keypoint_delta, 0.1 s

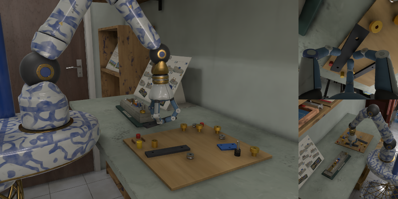R 45 297 841, 3 100 -3, 59 -5 -81, 26, tips 0 -28 133, 15 12 130, -9 12 131. Base. Camera 351, 0 24 97, 100 1 0

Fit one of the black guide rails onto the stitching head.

R486485548505500486496501518t500511495i496494496m504490495
